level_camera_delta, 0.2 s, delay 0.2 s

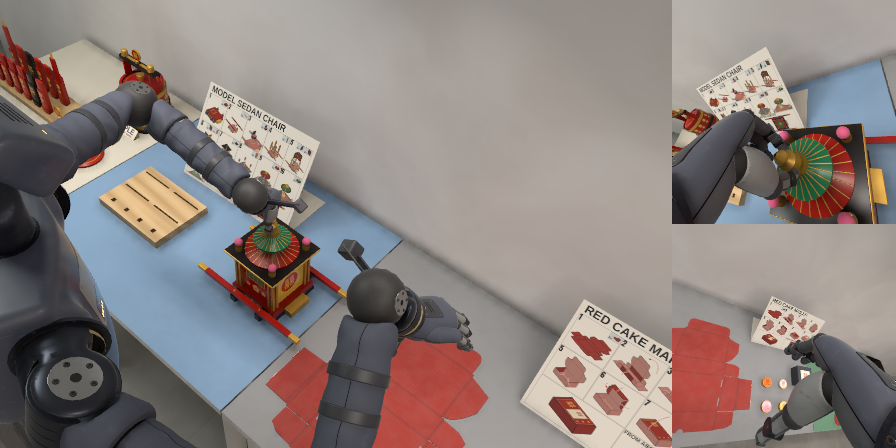R 170 804 510, 0 100 0, 89 0 45, 96, tips 15 -12 123, 21 106 124, 4 106 125, -13 107 122, -28 104 102. L -93 1096 1016, 0 100 1, -17 1 -99, 11, tips 16 -29 124, 15 -66 125, 6 -43 70, -10 -40 63, -21 -39 57. Camera 1353, 4 73 68, 100 -6 0

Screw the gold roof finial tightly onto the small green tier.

R499499500 L499500499499603501489t499490497i501510497m500500495r500500496l500499497
